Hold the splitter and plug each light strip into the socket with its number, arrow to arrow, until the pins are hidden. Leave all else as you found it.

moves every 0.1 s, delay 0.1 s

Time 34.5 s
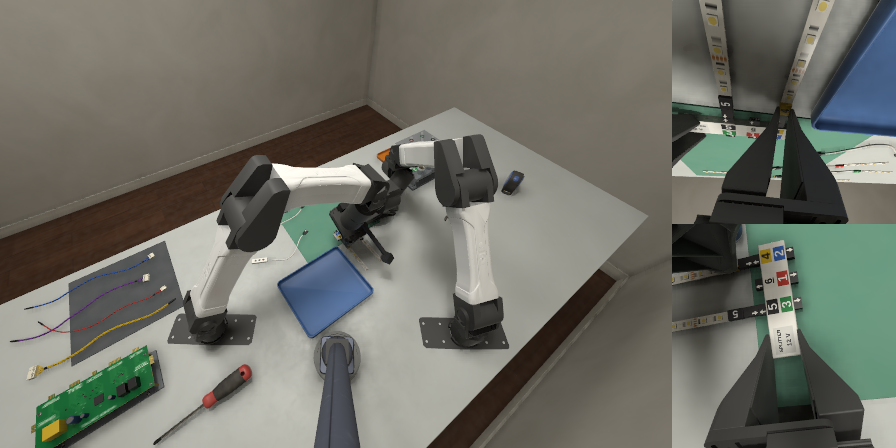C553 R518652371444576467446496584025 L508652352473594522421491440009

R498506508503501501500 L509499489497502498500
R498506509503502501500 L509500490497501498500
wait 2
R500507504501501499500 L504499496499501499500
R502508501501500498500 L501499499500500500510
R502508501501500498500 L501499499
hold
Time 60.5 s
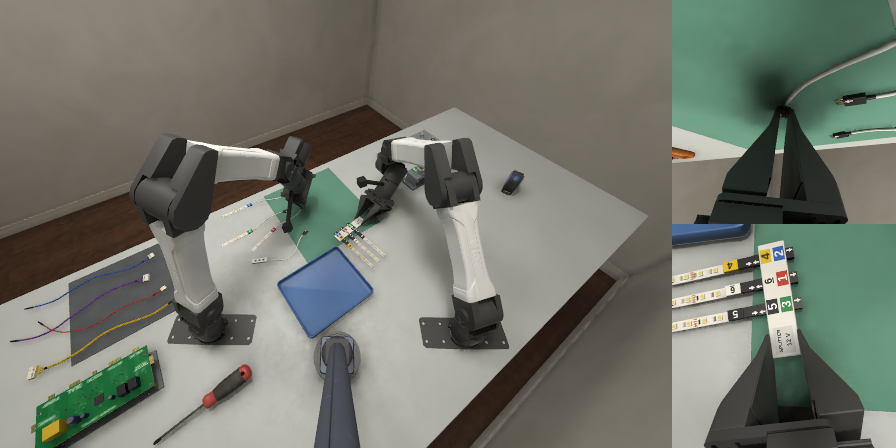C553 R517652373449576461436496577025 L473653391518587546405503530009

L505479501501505499500
L513475502500516500500
L523478504501529500500
L530482506502537499500
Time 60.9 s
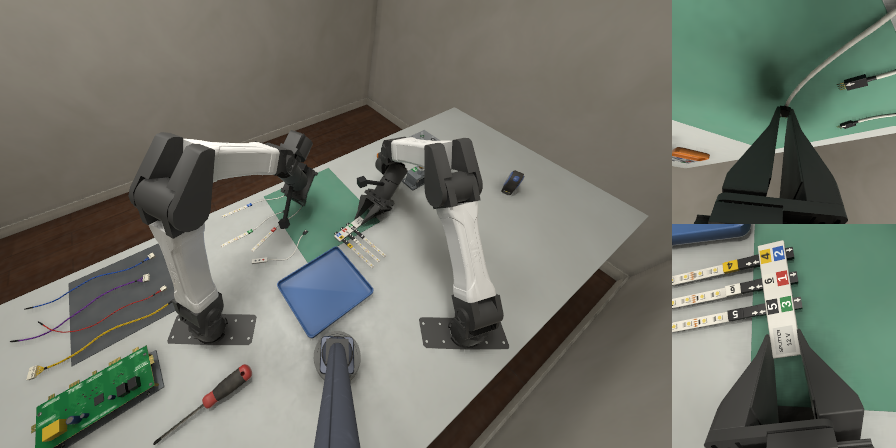C553 R517652373449576461436496577025 L477648390525588540412503548009

L530488505502541499500
L526494501500541499500
L523498497499540500500
L521500494500541500500
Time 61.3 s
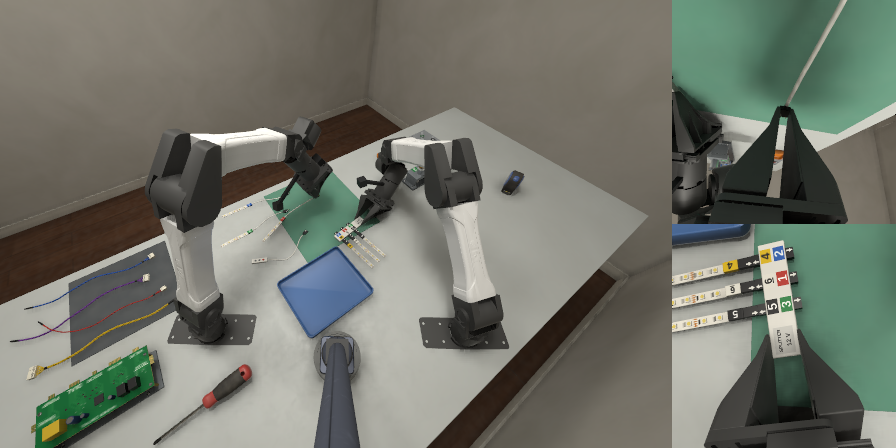C553 R517652373449576461436496577025 L487643391544587523451502587009

L520501492500541499500
L519503489500541498500
L518505487500541498500
L516508482500541498500
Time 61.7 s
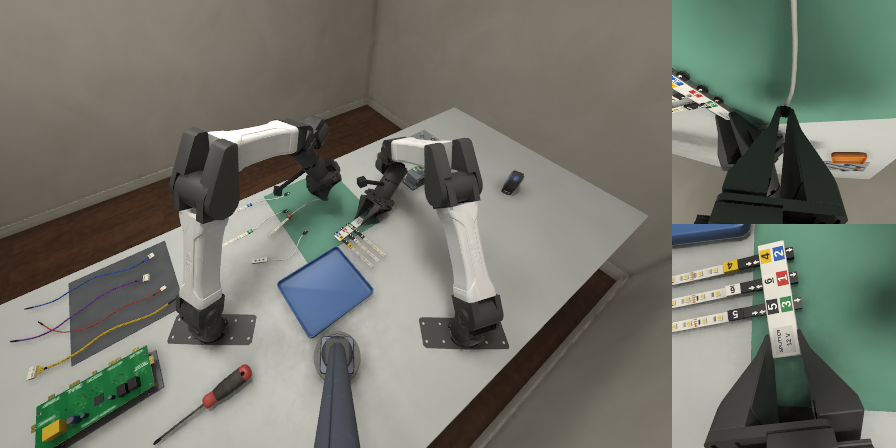C553 R517652373449576461436496577025 L494644388551586497504501600009

L514511479500541498500
L512513476499540498500
L511514475499538499500
L510515475499533499500
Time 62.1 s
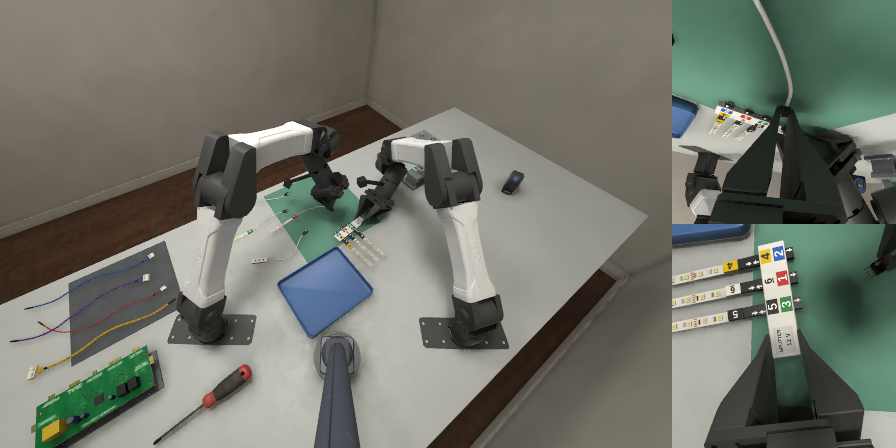C553 R517652373449576461436496577025 L498648379543585471555501583009

L509515476499526500500
L510508483500515499500
L510500489501506498500
L506499494
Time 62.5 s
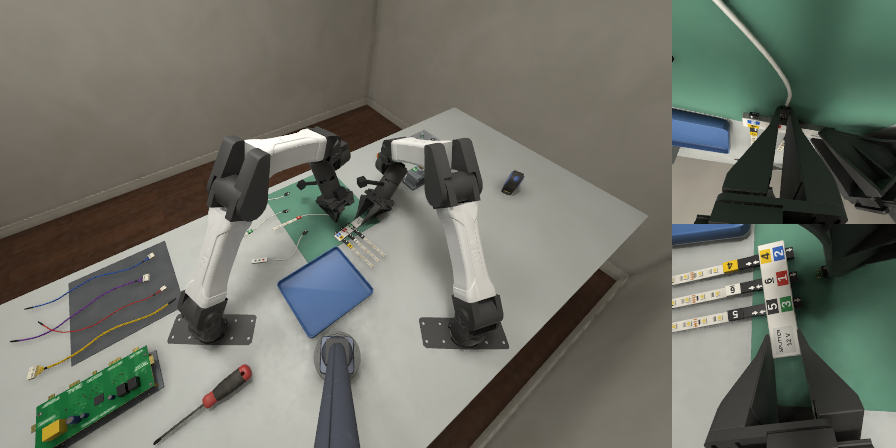C553 R517652373449576461436496577025 L501650373536585462573499568009

hold
hold
hold
hold
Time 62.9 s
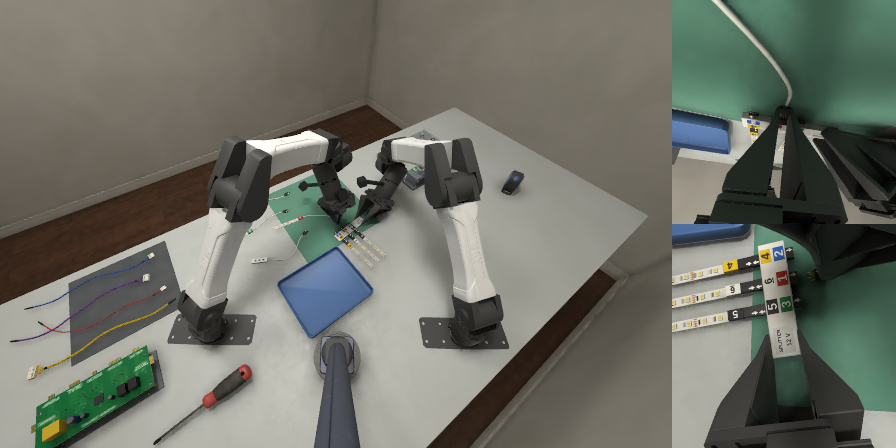C553 R517652373449576461436496577025 L502651372536585461574500568009

hold
L503497496
L504498493
L503498493
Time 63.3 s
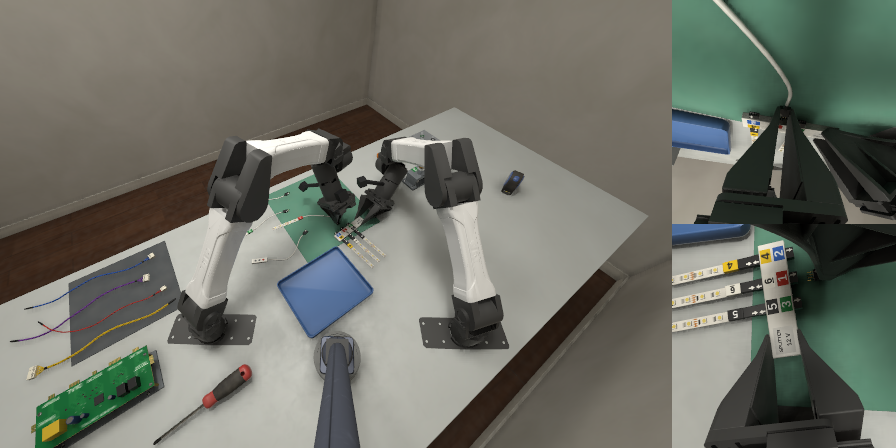C553 R517652373449576461436496577025 L502651371536585461574500568009

L502497495
hold
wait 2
L504494500501499498500
L504493500
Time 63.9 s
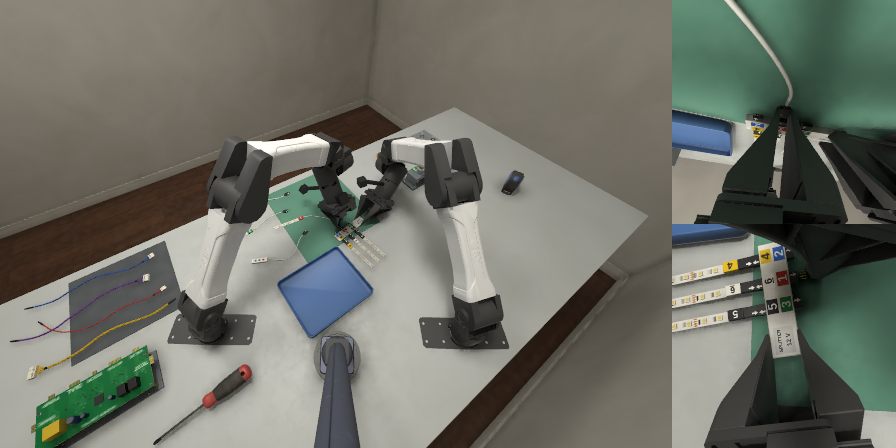C553 R517652373449576461436496577025 L502652370535585461574500568009

hold
hold
hold
L503497500501500501500
L502500500500500502500
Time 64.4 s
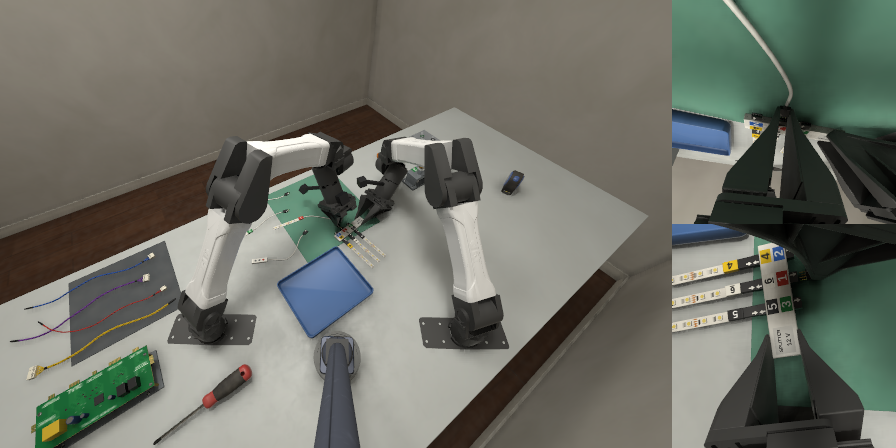C553 R517652373449576461436496577025 L502652370536585461573500568009

L502501501
hold
hold
L501504499499500501500
L501505499498499501500
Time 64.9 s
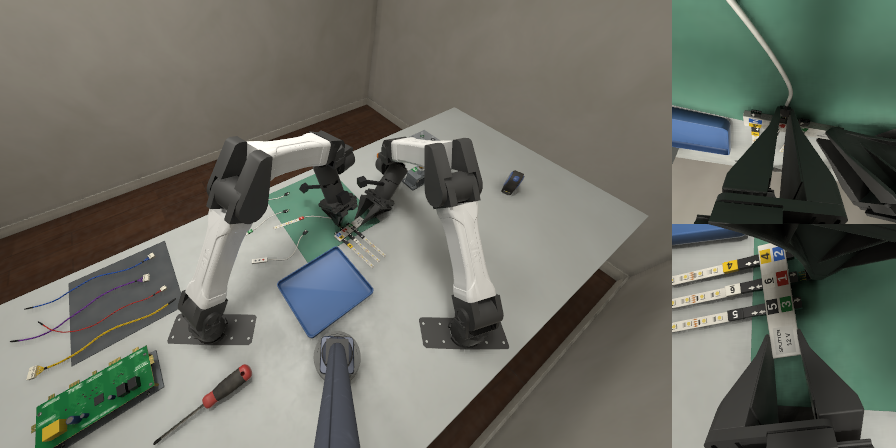C553 R517652373449576461436496577025 L502651370535585462573501568009

hold
hold
hold
L500498501501500499500
L499494501502500498500
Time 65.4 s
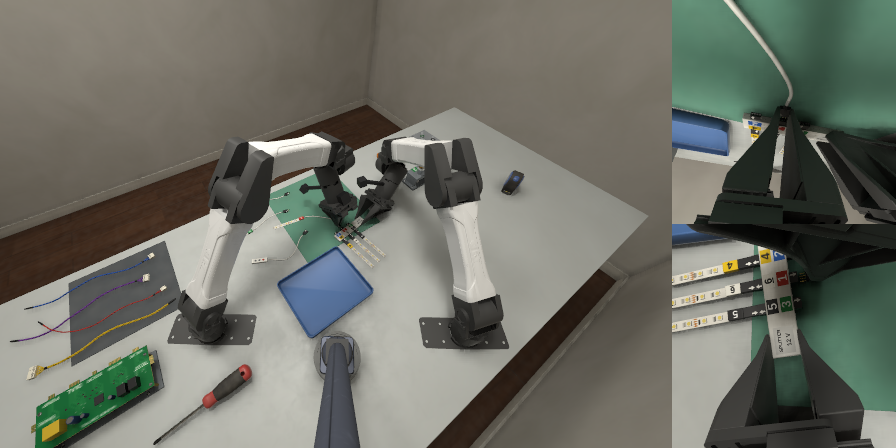C553 R517652373449577461436496577025 L502652370535585461573501569009

L499494500
hold
hold
L501493501503501500500
L502492501505501501500
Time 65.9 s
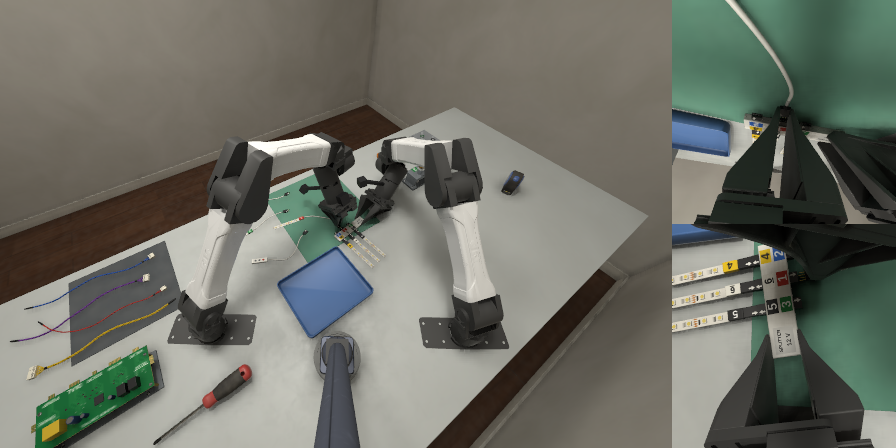C553 R517652373449577461436496577025 L502652370535585462573501569009

L501492501
hold
L501496499502501500500
hold
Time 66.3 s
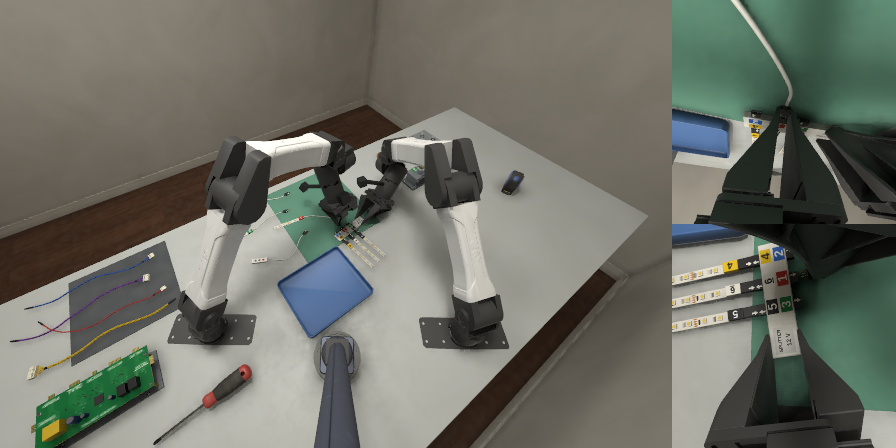C553 R517652373449577461436496577025 L502651370534587464573499568009

hold
hold
L500500502499499498500
L499503503496499497500
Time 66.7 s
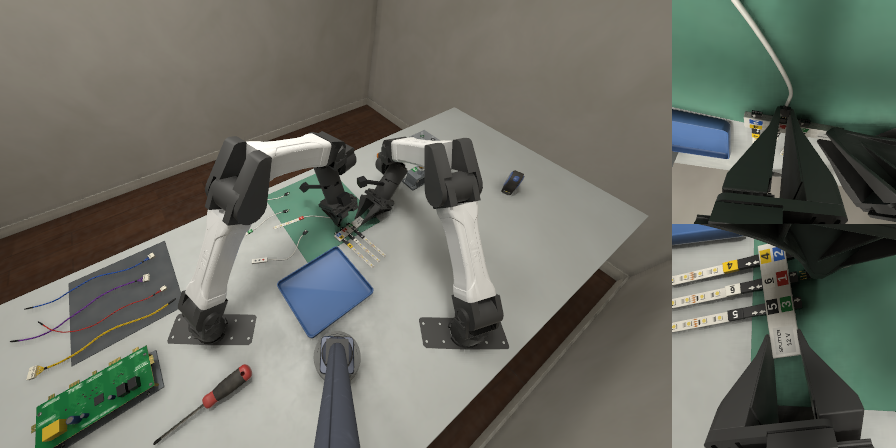C553 R517652373449577461436496577025 L502651370534587464573500568009

L501504502
hold
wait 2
R501494502501501500500 L501502501
R501490502 L501500501500500500500
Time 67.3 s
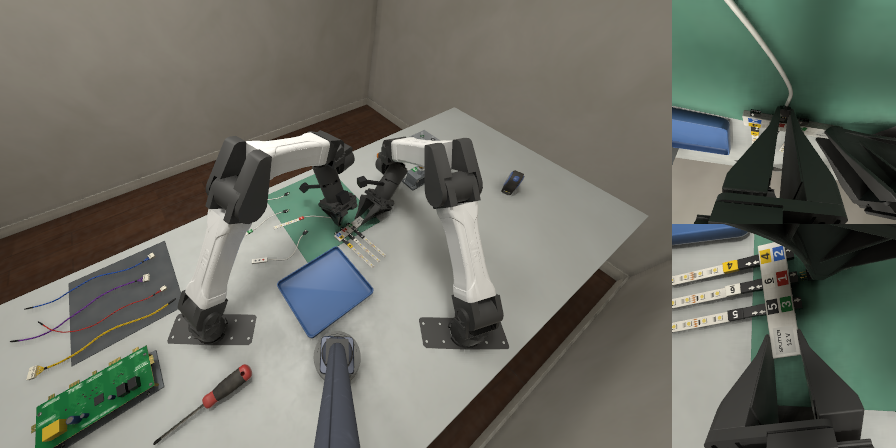C553 R517652373449577461436496577025 L502651371536585462573500568009

R500487502502501501500 L501498501
R500485503503500501500 L501496502500500499500
R500486503
hold
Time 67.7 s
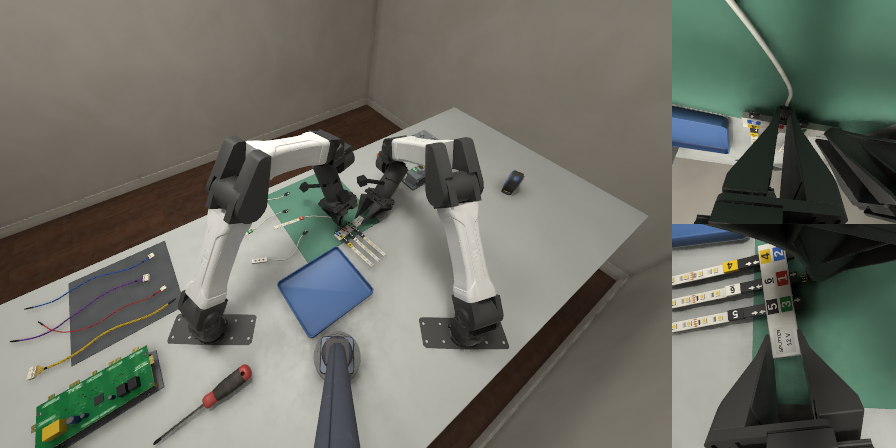C553 R517650373449577462436495577025 L502650371536585462573499568009

L501499501
hold
L501498501
L502496498501501499500
L503495496501502500500
L501495497
hold
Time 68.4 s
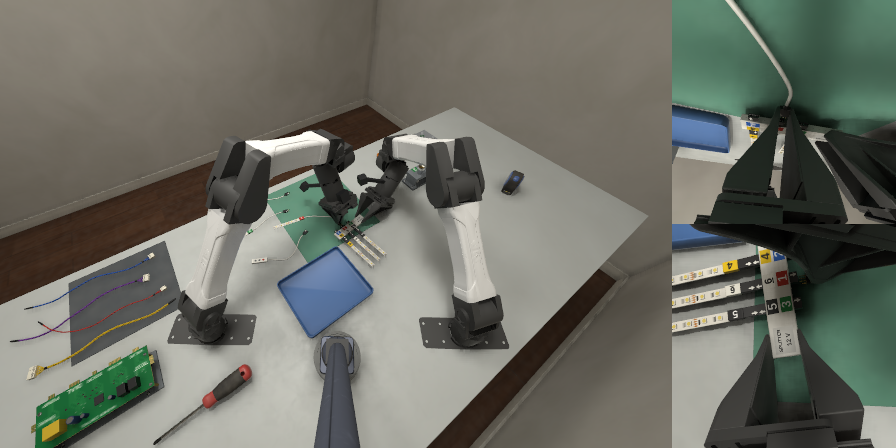C553 R517649373448577462436495577025 L503650370535585462574499568009

L502495499501501499500
hold
L501494500
L499493503502500499500
L498491506
L499491505
L500491504502500499500
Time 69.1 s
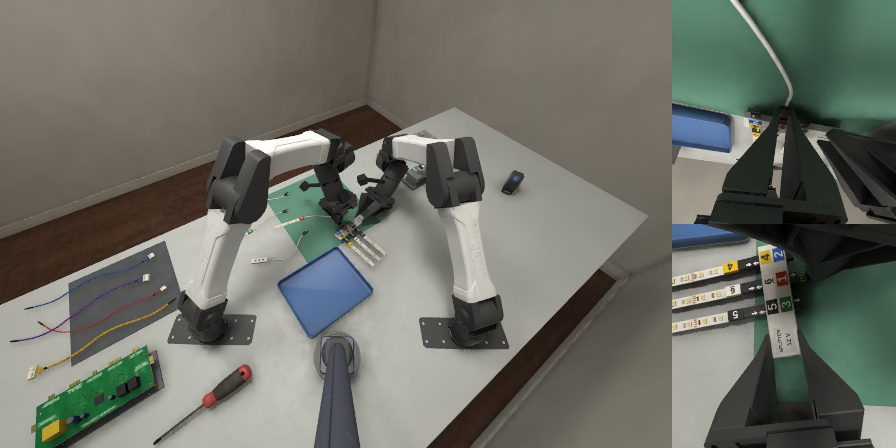C553 R518650373449577462436495576025 L502649371536586462574499568009

L500493503
hold
L500494502
L501496499502499498500
L501497496501498497500
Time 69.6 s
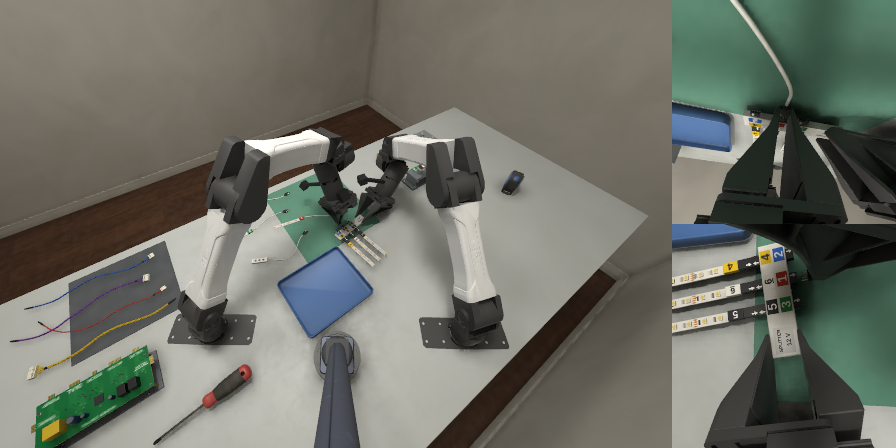C553 R518650373449577462436495576025 L502649371536586463574498568009

L500497496
hold
hold
R500491502501501501500 L500498501
R500490501 L500498502
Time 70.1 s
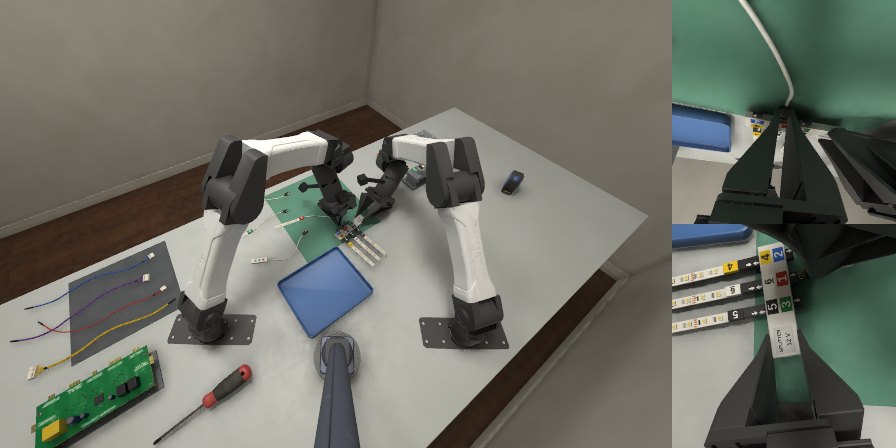C553 R518650373449577462436495577025 L502649370538585463573497569009

R500487502502501501500 L502493502501500499500
R499484503 L502489502
L502489503
hold
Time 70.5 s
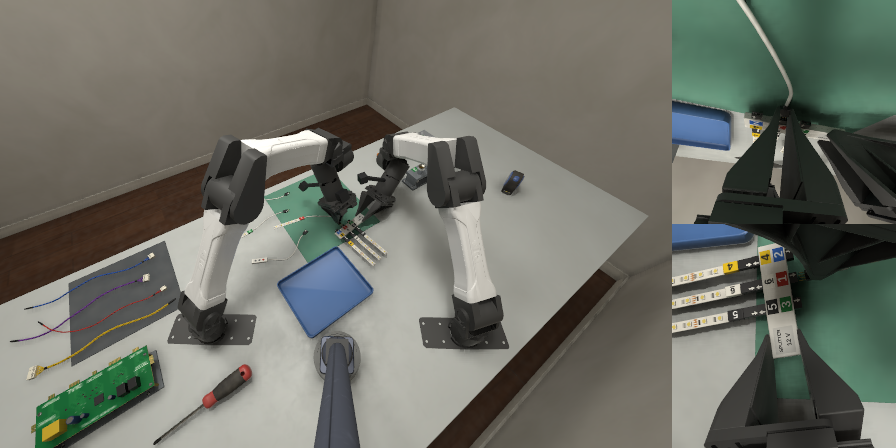C553 R518648373449577462436495577025 L502648370538585463573497568009

hold
L501495501501500499500
hold
L500496501
L499496500501500499500
L499497499502501499500
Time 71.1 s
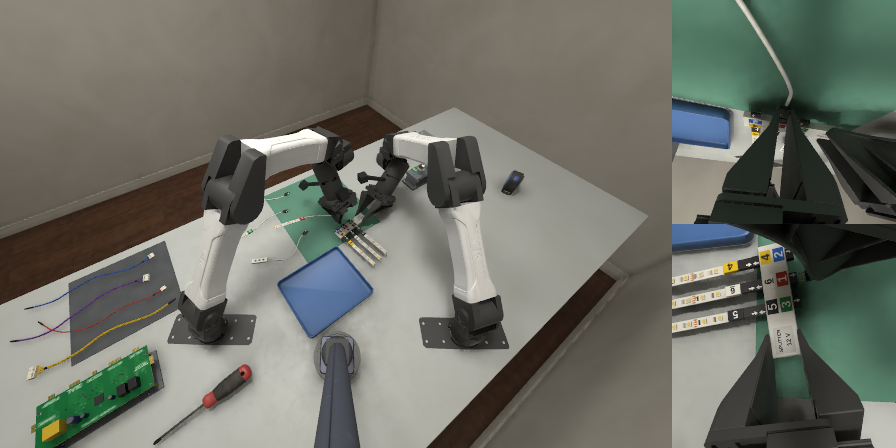C553 R518648373449577462436495577025 L502648371538585464573497569009

hold
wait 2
L502494500501500498500
L503494500
L503494500501499498500
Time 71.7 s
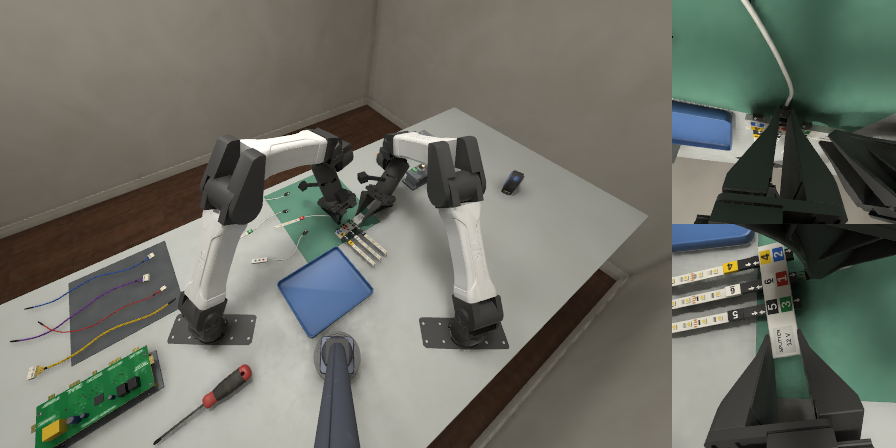C553 R518648373449577462436495577025 L502648370538585464573496568009

hold
hold
hold
R500494507503501501500 L508496492498501497500
R502500512505503499500 L516497483495503496500
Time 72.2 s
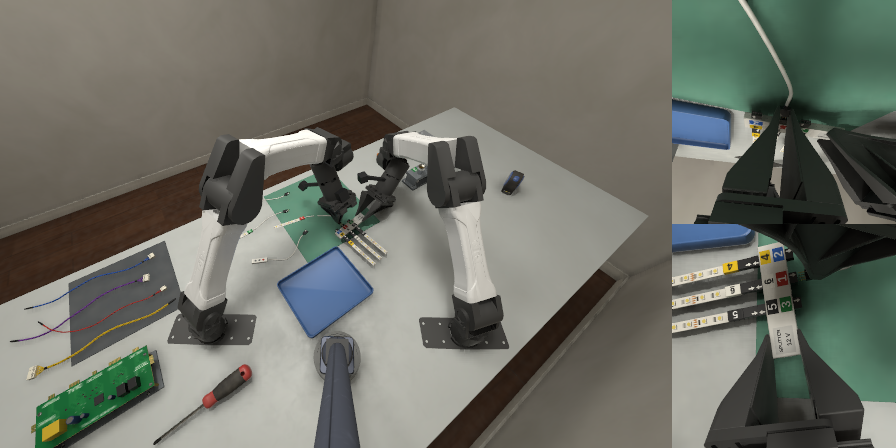C553 R518648373449577462436495577025 L503648370538585464573496569009

R506513526510505497500 L524495471491504493500
R509527541516508496500 L532492461487504490500
R509533550519509495500 L537489451484505488500
R507536556521510495500 L538487442481506488500
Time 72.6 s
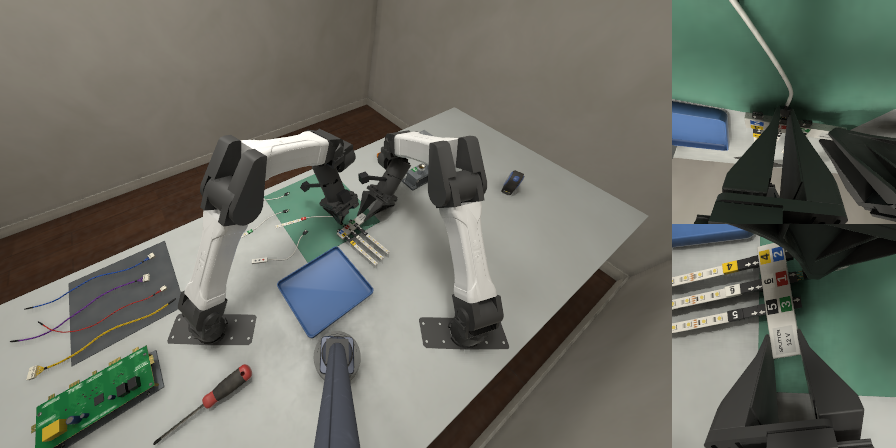C553 R520650374451579464436496577025 L505648369539585464574494568009

R503534556 L534485440
R500531556521510498500
hold
hold
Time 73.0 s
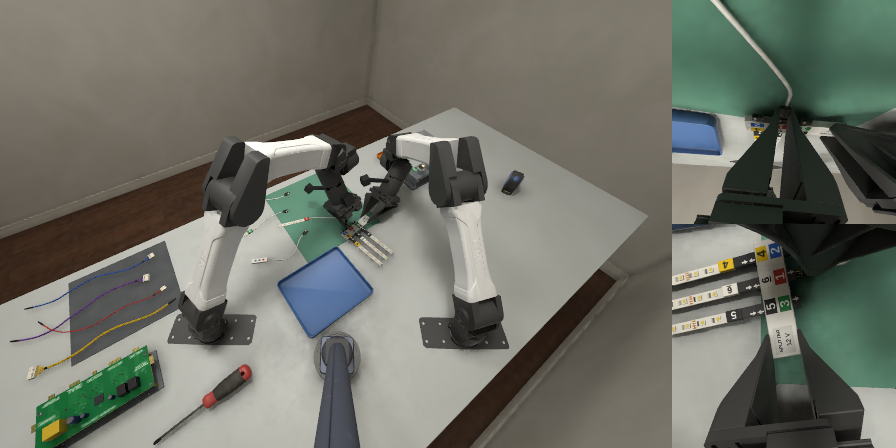C553 R522652374454581464436498577025 L508650369540585465574492567009

R493511537515506503500 L513483463485503494500
R489496520508504505500 L500487483490501498500
R487487509504502506500 L492489493494499500500
R488484501502500504500 L488493502498497502500
R490487502 L489496504
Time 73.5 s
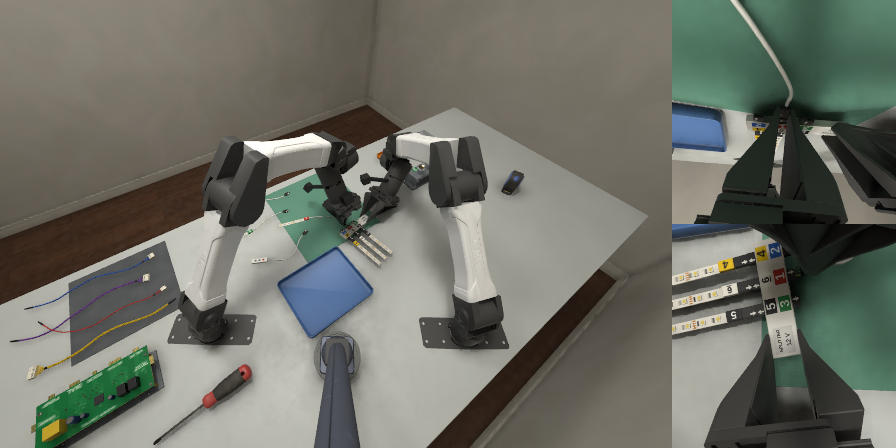C553 R521650373452579462436498577025 L506649369539585465574494567009

R492489503503501503500
L496496501
hold
hold
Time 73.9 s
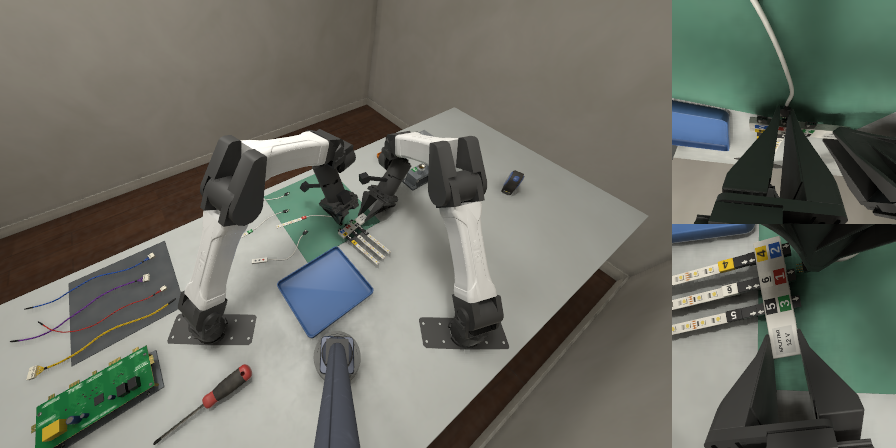C553 R519649373451579462436497577025 L503648370538585464573496569009

hold
L500500503498499502500
L500502505496498504500
L499504506496498504500
L498504504496498503500
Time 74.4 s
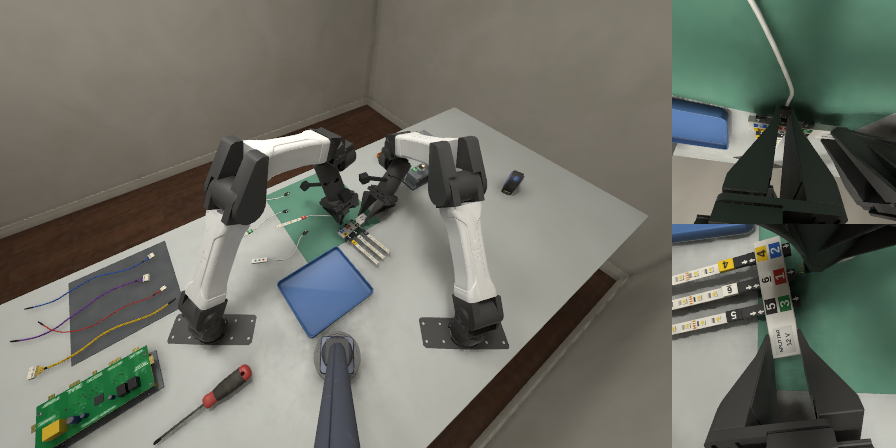C553 R519649373451579462436497577025 L503648371536586463572499569009

hold
hold
hold
L503503497499500501500
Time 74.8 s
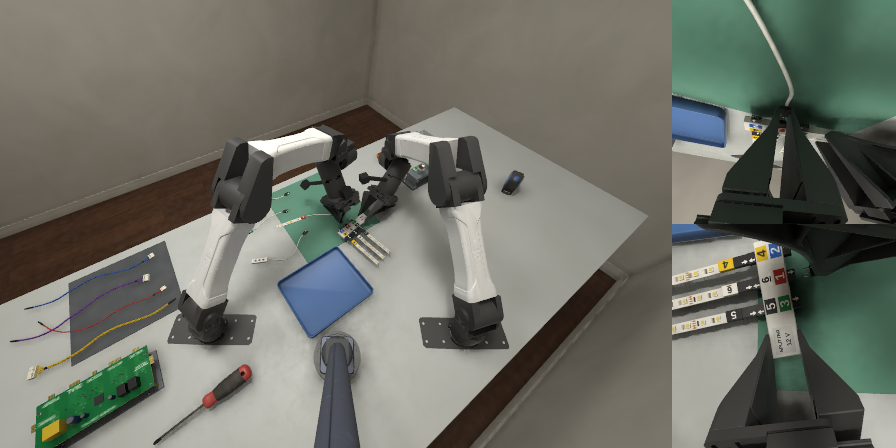C553 R519649373451579462436497577025 L503648371535585461571502570009

L507502494498501501500
L506498495499500499500
L505494496499500497500
L503494497
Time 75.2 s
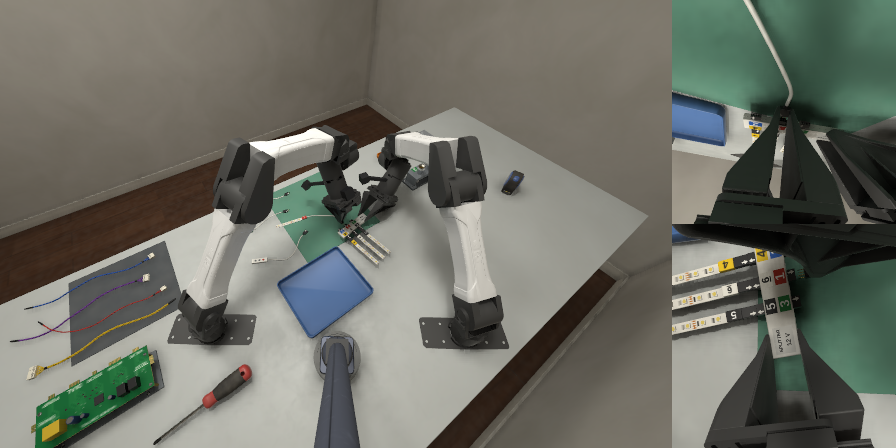C553 R519649373451579462436497576025 L505648370536585461572502570009

L503494497500500498500
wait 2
R498494506503501501500 L509495490498501497500
R501499512505503499500 L517495482496502496500
R502511526510505498500 L526492470493503493500
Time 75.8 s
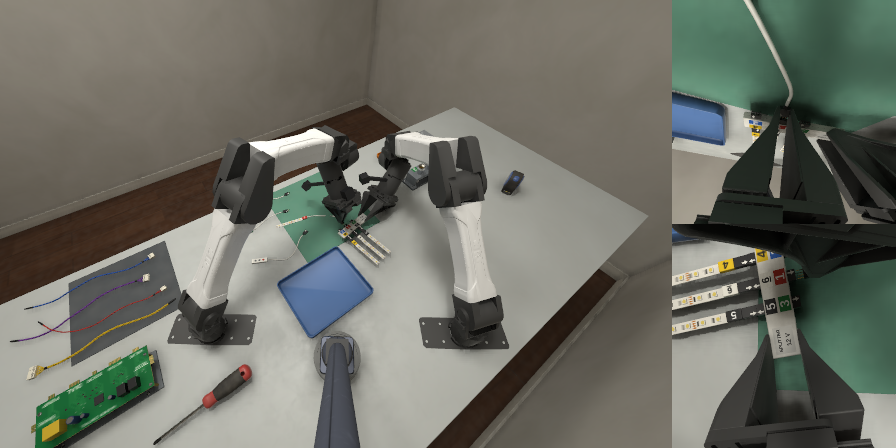C553 R520649373452579463436497577025 L505648370536585460572502570009

R503524542517507497500 L534489459489504490500
R503530552520509497500 L537485452486505488500
R501533558522511498500 L537480446483505487500
R499532559 L535478444482505488500
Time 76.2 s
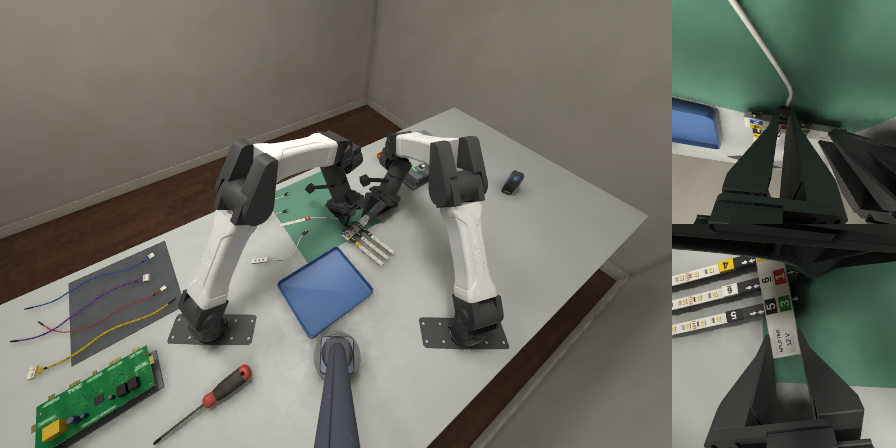C553 R523651374456582464436499577025 L509650369537584461573500569009

hold
hold
hold
hold
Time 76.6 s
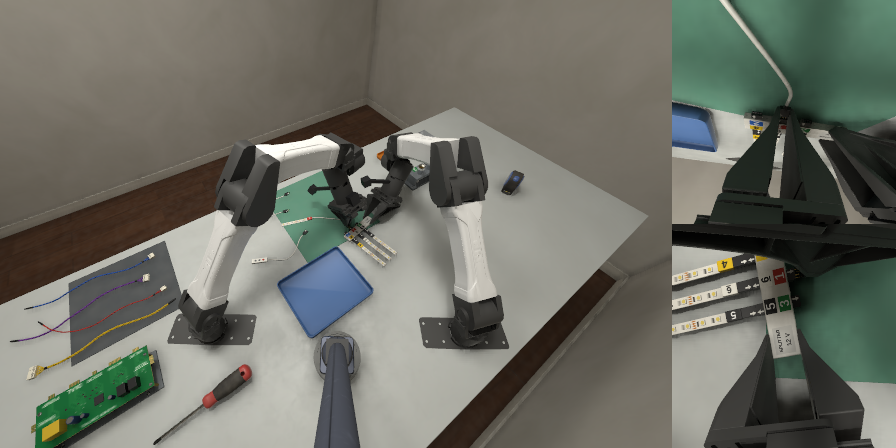C553 R524653374457582463436501577025 L510651368537584461573499568009

R490525564525511502500 L532473441478504487500
R488523568526512504500 L535471437476503486500
R488522568 L535471436
hold
R487521568 L534470436476504486500
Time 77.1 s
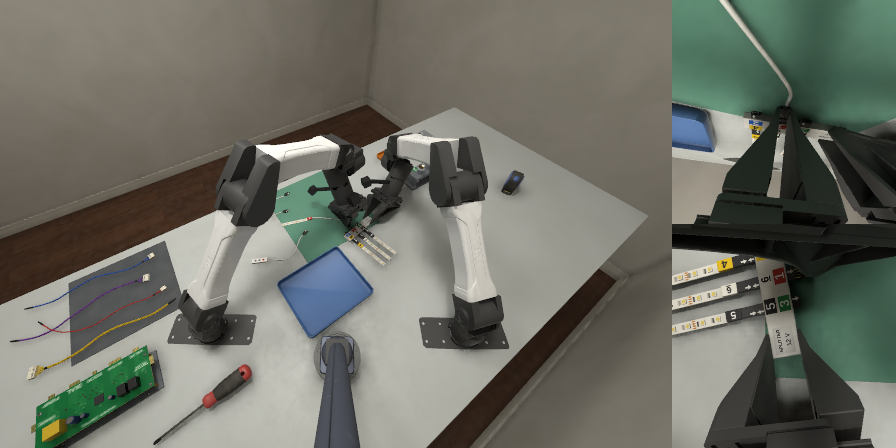C553 R524653374457582463436501577025 L510651368538584462572499569009

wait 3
R485518571528512506500 L537468432474505484500
R483516575529513507500 L540466429472505483500
R482516575 L540466429471504483500
R482516575529513507500
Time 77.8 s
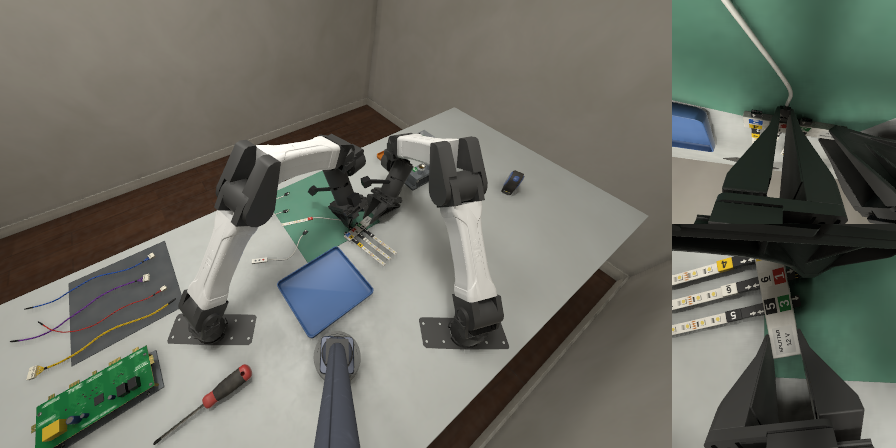C553 R524653374456582463436501577025 L511651367538584461572500570009

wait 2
R492519560523511502500 L535477446479504486500
R501523550519509498500 L533486458484505487500
R504532559522511497500 L539485451482506485500
R505539571527513496500 L546481440478507482500
R504539573528513496500 L546480439477507482500
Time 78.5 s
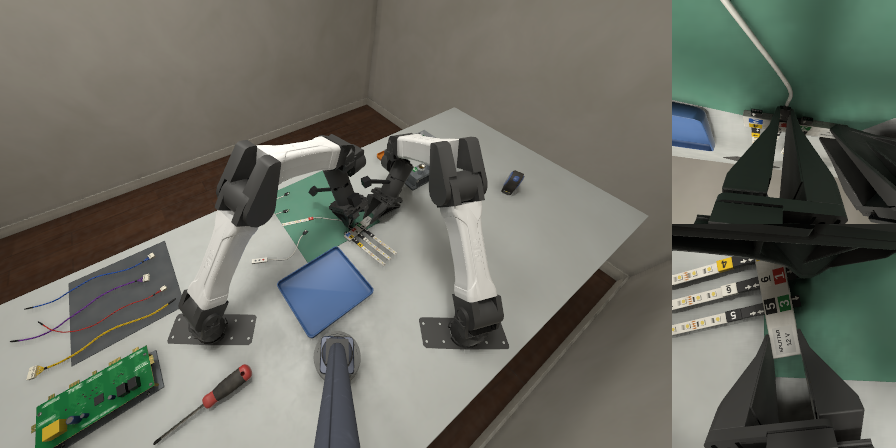C553 R524653374457582462436502577025 L511652368538584462572499569009

R504539573 L546481439
hold
hold
R502524551520509498500 L531487459484504488500
R501510530512505499500 L516494478490502493500
R503503514506502499500 L504498492494500497500
R505500502501500498500 L494501503497498500500
R506501499500499497500 L491501505498497501500
R507502498 L491501504498497501500
R507502498500499497500
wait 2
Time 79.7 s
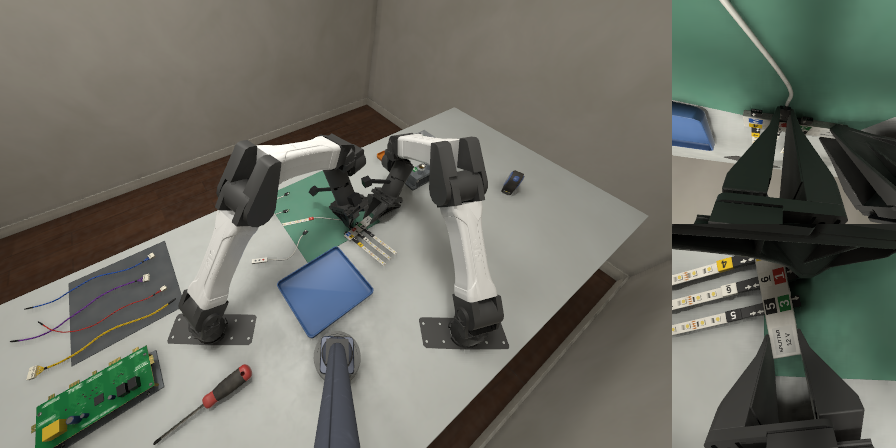C553 R525653374457582462436502577025 L510652369539584462571499570009

R506500500501499497500 L496501502500499501500
R504499502502500498500 L499500502500500500511
R504499503 L500500501
hold
hold
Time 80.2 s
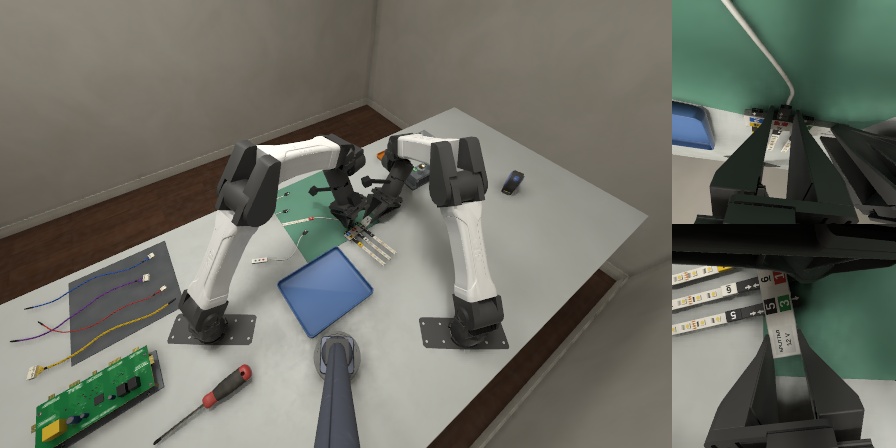C553 R524653374457582462436502577025 L510652369539584462571498570020

L499499502
L496489503501500500500
L490480503502498500500
L475481506502489501500
L460486509502478502509
